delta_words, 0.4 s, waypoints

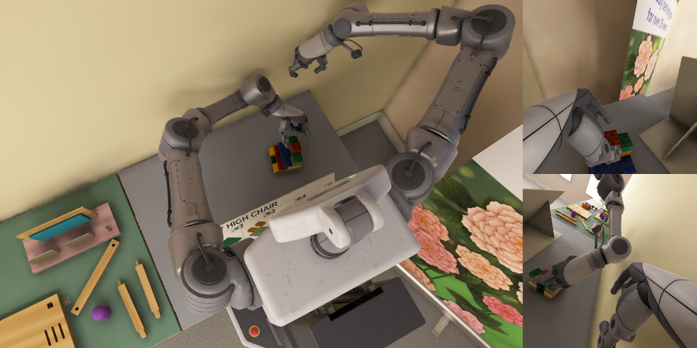R 182 1081 715, -1 100 -3, -98 -2 -22, 35, tips 14 15 125, 16 86 127, 7 47 80, -11 43 71. L 161 1205 527, 14 77 -62, -97 0 -23, 28, tips 14 -20 134, 16 -81 136, 6 -47 80, -11 -44 71. Base. Camera 1335, 3 94 33, 100 -4 0

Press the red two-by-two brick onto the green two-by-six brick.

R left 1 tipleft 1 open 1t500500500i499500500m499500500r500500500 L up 49 ccw 1 open 1t500500500i501499500m500500500r500500500 B500500500
